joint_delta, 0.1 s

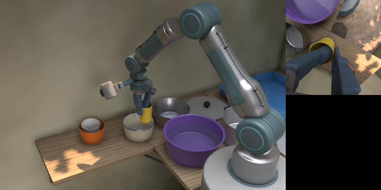R joints -57 35 102 -5 44 12, 344 453 1004, 4 -4 -100, -74 67 -6, 6. Torso joints 264. Base. Camera -962 225 1906, 84 14 -52, 16 -99 0

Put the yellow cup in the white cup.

R489525458506512410494 B500500500
